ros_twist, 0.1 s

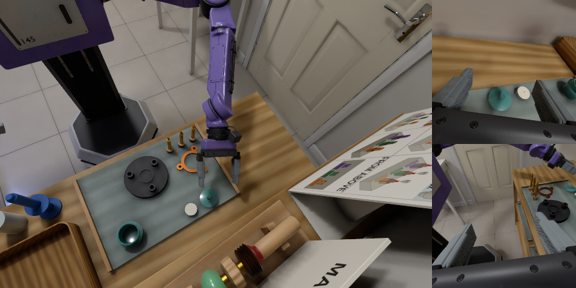R 352 -170 263, 1 92 -40, 100 1 5, 94. L 717 249 128, 81 -38 -46, -34 -93 16, 94. Camera 822 87 781, -29 29 -91, 49 86 12

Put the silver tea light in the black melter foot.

right_twist: {linear: {x: 0.000, y: 0.000, z: 0.000}, angular: {x: 0.00, y: 0.00, z: 0.00}}
right_gripper: {position: 0.094}
left_twist: {linear: {x: 0.011, y: -0.147, z: -0.068}, angular: {x: 0.42, y: 0.28, z: -0.19}}
left_gripper: {position: 0.094}
